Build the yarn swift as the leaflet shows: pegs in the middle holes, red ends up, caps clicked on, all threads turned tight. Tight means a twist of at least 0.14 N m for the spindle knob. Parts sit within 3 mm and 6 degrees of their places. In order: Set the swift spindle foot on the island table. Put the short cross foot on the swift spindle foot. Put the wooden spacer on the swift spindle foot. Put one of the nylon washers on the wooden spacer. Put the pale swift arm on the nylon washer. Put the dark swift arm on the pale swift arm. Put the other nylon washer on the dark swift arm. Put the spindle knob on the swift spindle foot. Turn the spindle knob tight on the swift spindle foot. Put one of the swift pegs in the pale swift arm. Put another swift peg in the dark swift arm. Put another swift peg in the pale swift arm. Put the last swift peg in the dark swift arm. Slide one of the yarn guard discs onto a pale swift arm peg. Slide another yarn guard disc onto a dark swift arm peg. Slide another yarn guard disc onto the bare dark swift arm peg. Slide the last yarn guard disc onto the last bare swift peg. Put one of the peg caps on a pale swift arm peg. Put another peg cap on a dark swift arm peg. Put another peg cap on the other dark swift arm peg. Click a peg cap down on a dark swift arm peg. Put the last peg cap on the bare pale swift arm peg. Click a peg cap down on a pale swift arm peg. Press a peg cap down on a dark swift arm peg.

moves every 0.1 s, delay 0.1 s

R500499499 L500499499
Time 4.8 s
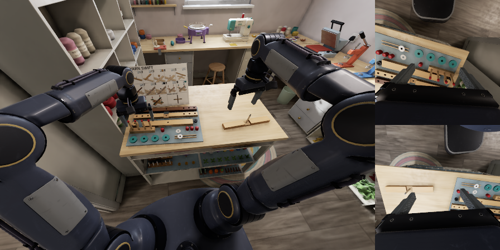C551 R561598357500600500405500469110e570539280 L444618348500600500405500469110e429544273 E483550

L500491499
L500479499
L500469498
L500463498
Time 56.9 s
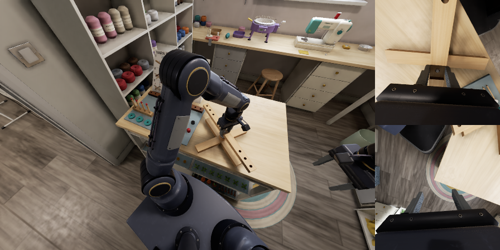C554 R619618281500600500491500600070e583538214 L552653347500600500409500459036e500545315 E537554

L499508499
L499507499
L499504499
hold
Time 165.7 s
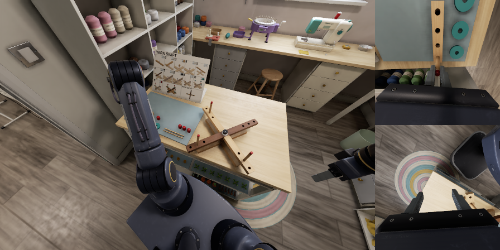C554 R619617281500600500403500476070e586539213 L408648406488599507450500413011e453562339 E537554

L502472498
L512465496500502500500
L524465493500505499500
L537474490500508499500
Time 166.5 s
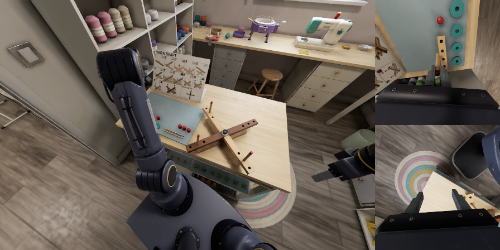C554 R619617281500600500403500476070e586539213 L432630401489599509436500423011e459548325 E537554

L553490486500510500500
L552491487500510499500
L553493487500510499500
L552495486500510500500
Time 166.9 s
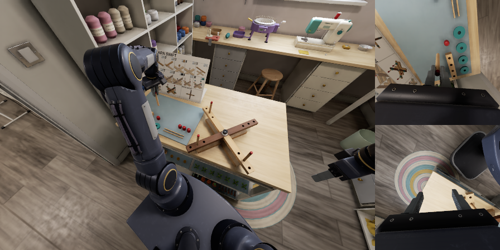C554 R619617281500600500403500476070e586539213 L456627395491599511425501434011e461543316 E537554

L552496486499511500500
L552496486499511500500
L554495486500510500500
L552495486500510499500
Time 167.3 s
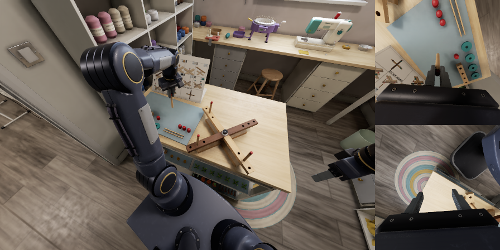C554 R619617281500600500403500476070e586539213 L479625390492599512415500447011e463541312 E537554

L553496486500511499500
L554497486500511500500
L553496487500510500500
L553495487500510499500
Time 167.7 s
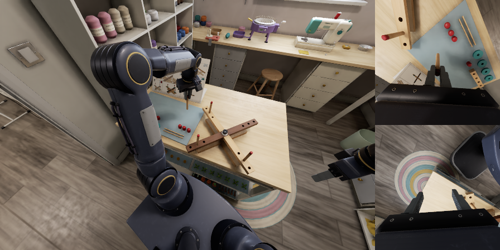C554 R619617281500600500403500476070e586539213 L503624385494599513408500461011e467540313 E537554

L551496486500510499500
L553496486500511500500
L553496486500511500500
L554496486500511499500
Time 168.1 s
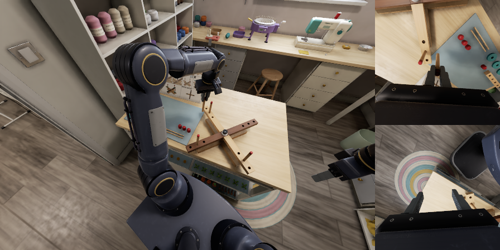C554 R619617281500600500403500476070e586539213 L526622380496599513403500476011e476541316 E537554

L554496486500511499500
L552498487500511500500
L553500487500511500500
L552501486500510500500
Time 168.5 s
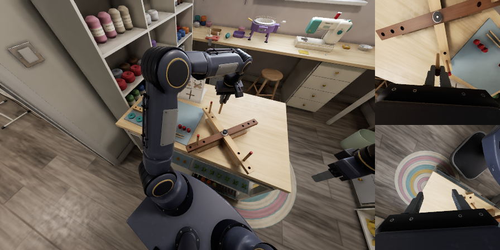C554 R619617281500600500403500476070e585539213 L550621374499599514400500493011e488544319 E537554

L553501486500510499500
L553502486500510499500
L551502487501510499500
L548502487501510499500
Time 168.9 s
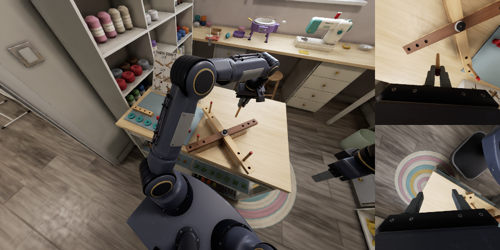C554 R619617281500600500403500476070e585539213 L573622369501599513400500508011e504550321 E537554

L542501489500509499500
L530501492500506500500
L520500494500504500500
L510499497
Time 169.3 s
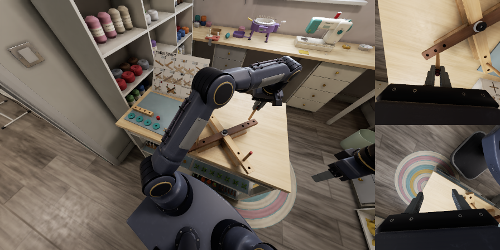C554 R619618281500600500403500476070e585539213 L590623365503599513402500519011e517558321 E537554

hold
hold
hold
hold
L498500500
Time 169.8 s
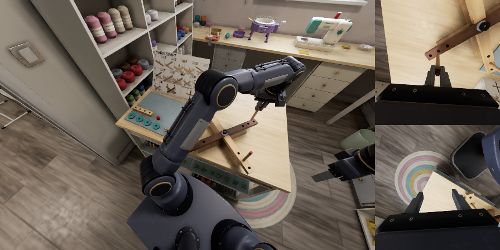C554 R619617281500600500403500476070e585539213 L591623364503599513402500520011e520559321 E537554

L497500501
hold
hold
hold
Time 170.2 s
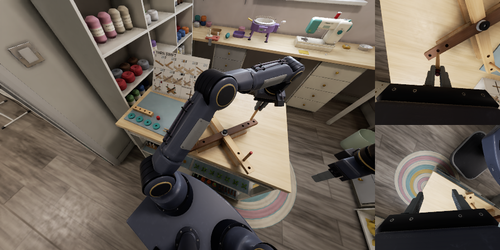C554 R619617281500600500403500476070e585539213 L591623365503599513402500520011e519559321 E537554

L498510498
L498519498
L498519499
L498514499
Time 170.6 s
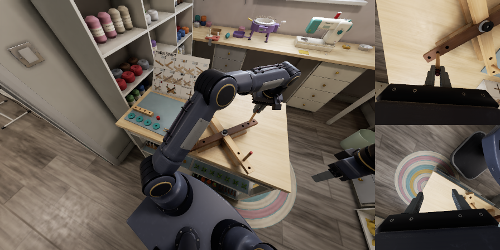C554 R619617281500600500403500476070e585539213 L591628365503599513402500520011e519559322 E537554

L498511499
L499510499
L499509498
L499508498
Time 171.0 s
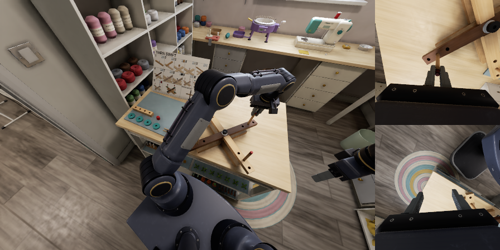C554 R619617281500600500403500476070e585539213 L591633364503599514402500520011e520560322 E537554

L499504498
hold
hold
hold
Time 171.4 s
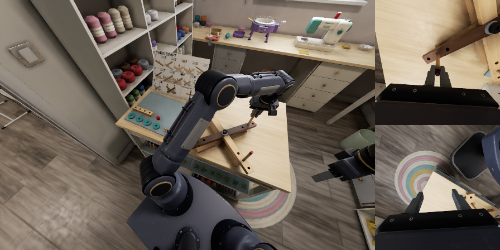C554 R619617281500600500403500476070e585539213 L591635364503599514402500520011e520560322 E537554

hold
hold
hold
hold
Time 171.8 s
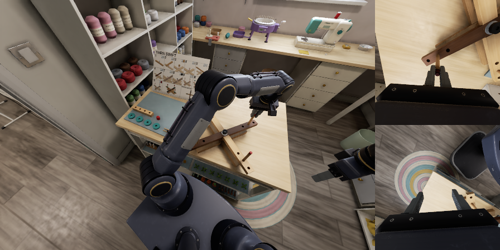C554 R619617281500600500403500476070e585539213 L591635364503599513402500520011e520560322 E537554

hold
hold
hold
hold
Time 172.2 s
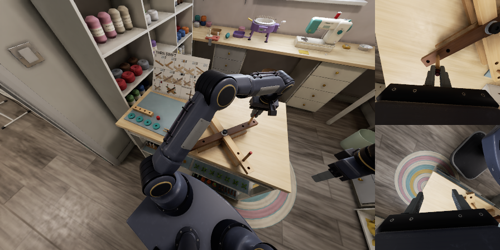C554 R619617281500600500403500476070e585539213 L591635364503599513402500520011e520560322 E537554

hold
L499489500
L499478500
L499472499
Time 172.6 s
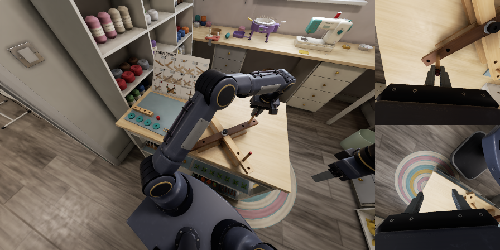C554 R619617281500600500403500476070e585539213 L591632364503599513402500520011e520560322 E537554

L499472499
L498481500500501500500
L498493501
hold
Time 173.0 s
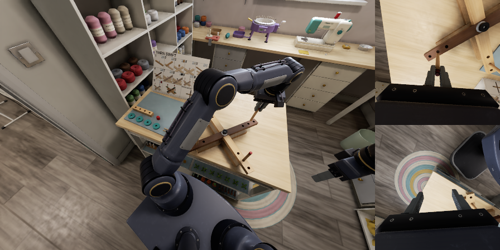C554 R619617281500600500403500476070e585539213 L591623364503599513402500521011e519558321 E537554

hold
L498500500
hold
L499501500
L499509500e500503505
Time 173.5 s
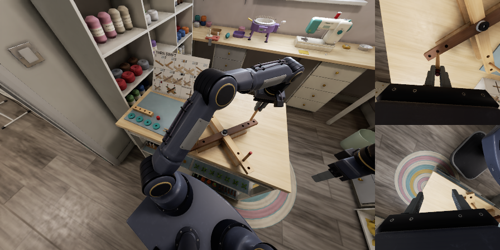C554 R619617281500600500403500476070e585539213 L591623364503599513402500521011e519558321 E537554

L498517499
L498517500
L499513499
L499511499
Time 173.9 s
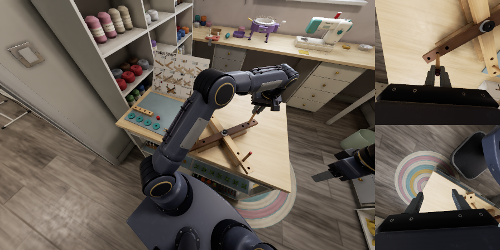C554 R619618281500600500403500476070e585539213 L590630364503599513402500521011e519559322 E537554

L499510500
L499510500
L499509500
L498505499
